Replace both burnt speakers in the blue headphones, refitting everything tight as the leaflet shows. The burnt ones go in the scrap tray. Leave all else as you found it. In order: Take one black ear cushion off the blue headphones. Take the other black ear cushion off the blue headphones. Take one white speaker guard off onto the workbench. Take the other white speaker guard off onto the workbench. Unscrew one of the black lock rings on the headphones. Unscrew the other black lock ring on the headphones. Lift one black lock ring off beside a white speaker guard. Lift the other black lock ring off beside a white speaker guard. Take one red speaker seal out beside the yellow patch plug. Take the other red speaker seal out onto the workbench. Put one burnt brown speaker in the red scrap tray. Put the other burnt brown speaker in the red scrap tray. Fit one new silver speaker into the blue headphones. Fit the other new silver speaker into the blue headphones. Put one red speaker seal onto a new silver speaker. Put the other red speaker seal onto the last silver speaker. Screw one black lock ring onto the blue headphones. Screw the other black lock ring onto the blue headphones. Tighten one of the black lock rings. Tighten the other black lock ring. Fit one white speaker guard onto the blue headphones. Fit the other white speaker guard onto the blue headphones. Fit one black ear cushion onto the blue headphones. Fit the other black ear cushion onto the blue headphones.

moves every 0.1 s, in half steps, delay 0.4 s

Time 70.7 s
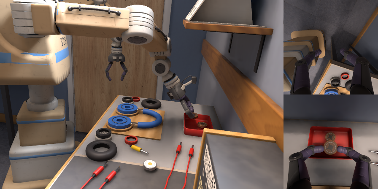C519 R559594457561579491485500401032t500475630i500523632e498510421 L470591562500600500596500529051t500534646i500466647e438493596

R497506497t500501500i500499500
Rt500499500i500501500
Rt500497500i500504500
Rt500495500i500506500
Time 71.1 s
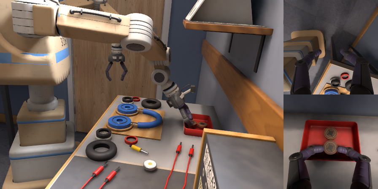C519 R559603457561579490484500401032t500475630i500523631e498515422 L470591562500600500596500529051t500534646i500466647e438493596

R499498499t500494500i500507500
Rt500497500i500504500
hold
Rt500501500i500500499
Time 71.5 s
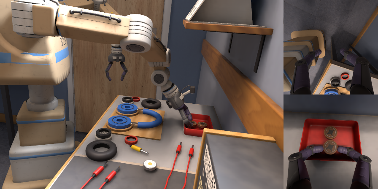C519 R559604457561579490485500401036t500473630i500525631e498516422 L470591562500600500596500529051t500534646i500466647e438493596

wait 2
R499460499t500498500i500502500
R493426493501500501500t500498500
R474434464502500510500
R454468429502500518500
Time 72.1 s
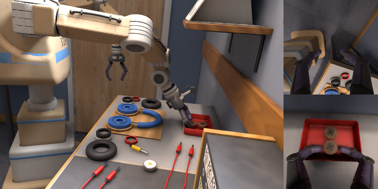C519 R559604457561579491485500401044t500469630i500530631e498516422 L470591562500600500596500529051t500534646i500466647e438493596

R445490412503500523500
R442496410503500523500e488476411
R441498411502500524500
R440498413504500525500
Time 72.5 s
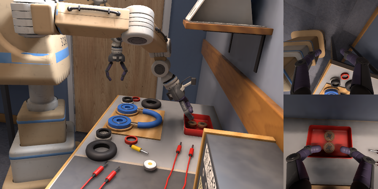C519 R557594454559580491485500401047t500468630i500531631e498509417 L470591563500600500596500529051t500534646i500466647e438493596

R439496410504500525500
R439498410504502525500
R439498410504502525500
R439498410504500525500
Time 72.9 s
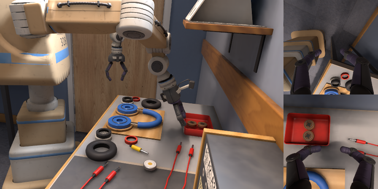C519 R546593436547588493485500401047t500468630i500531631e496504397 L470591562500600500596500529051t500534646i500466647e438493596

R441496411502500524500
R441498411502500524500
R441498411504500525500
R444500417505500524500
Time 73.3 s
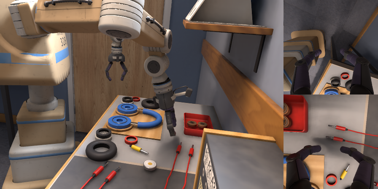C519 R533593418531595496485500401047t500468630i500531631e488502379 L470591562500600500596500529051t500534646i500466647e438493596

R453502431503500523500
R466504451502500521500
R482502475500500514500
hold
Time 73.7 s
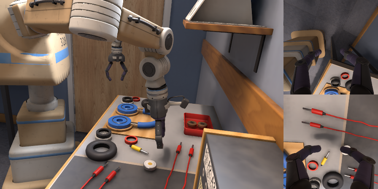C519 R521593399515599498485500401047t500468630i500531631e478503364 L470591562500600500596500529051t500534646i500466647e438493596

hold
hold
hold
hold
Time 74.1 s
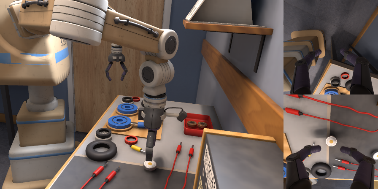C519 R514594388501600501485501401047t500468630i500531631e473504359 L470591562500600500596500529051t500534646i500466647e438493596

hold
hold
R499496501
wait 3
R499522501
R500544500
R500548500e516508515
R499538499e514508511
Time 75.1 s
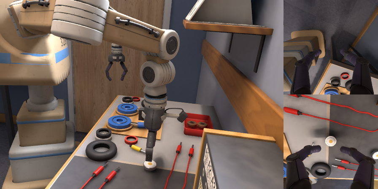C519 R514594388500600500485500401047t500468630i500531631e473504360 L470591562500600500596500529051t500534646i500466647e438493596

R499520501
R496506502500500500500
hold
Rt500505500i500494500
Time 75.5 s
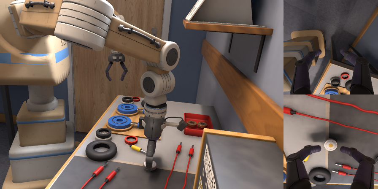C519 R514602388500600500485500401047t500468630i500531631e475506361 L470591562500600500596500529051t500534646i500466647e438493596

Rt500511500i500488500
hold
Rt500504500i500495500
Rt500499499i500498498
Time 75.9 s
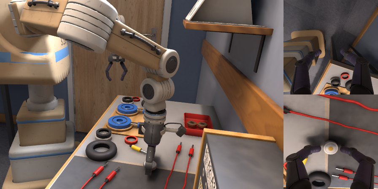C519 R514605388500600500485500401047t500468630i500531631e476507362 L470591562500600500596500529051t500534646i500466647e438493596

Rt500501498i500494497
Ri500495497
Rt500504499i500495499
hold
Rt500504499i500495499
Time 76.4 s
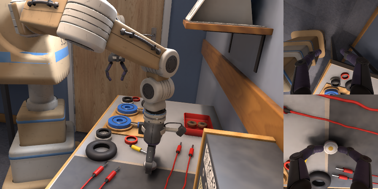C519 R514605388500600500485500401034t500474630i500525631e476507362 L470591562500600500596500529051t500534646i500466647e438492596

Rt500504499i500493498
Rt500505498i500492497
R497494500
R497486500
R499456501
R496428507500504500500
R490430534500518500500
R484448567500534500500
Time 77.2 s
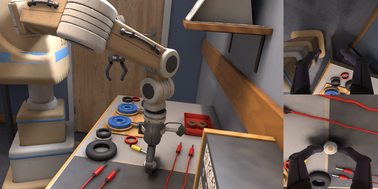C519 R514605388500600500485500401032t500475630i500524630e476507362 L470591562500600500596500529051t500534646i500466647e438493596

R479470590499542501500
R474486597499544501500
R475496600500544500500e547490558
R473498598501544501500e546482560
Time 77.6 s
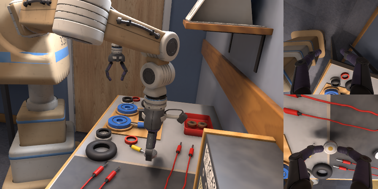C519 R514594390500600501480501402032t500475630i500524630e474504360 L470591562500600500596500529051t500534646i500466647e438492596

R475496600501544501500e546480568
R475494600501544501500e545486575
R474496597500544500500e542496578
R475498600500544500500e539500584
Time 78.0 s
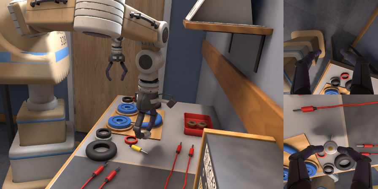C519 R509591409501600499452500412032t500475630i500524630e482501369 L470591562500600500596500529051t500534646i500466647e438493596

R475498600501546501500e532500591
R475496600503544500500e525488593
R474496597501544499500e520490596
R474496597500544500500e515498594
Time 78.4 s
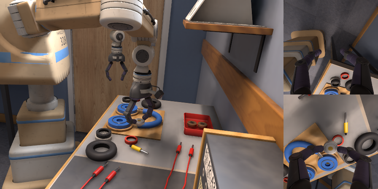C519 R505590430500600499427500432032t500475630i500523630e491498384 L470591562500600500596500529051t500534646i500466647e438492596

R476498595501544501500e507506595
R476498595503544500500e500506593
R474500594501544499500e493496598
R476502590500542500500
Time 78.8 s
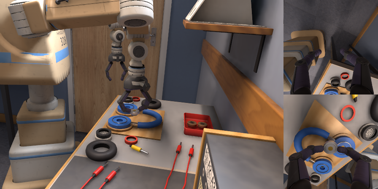C519 R500590451500600500409500458032t500475630i500523630e496497403 L470591562500600500596500529051t500534646i500466647e438492596

R481510570501542499500
R486516550501542499500
R492510523501526499500
R497502506503510500500
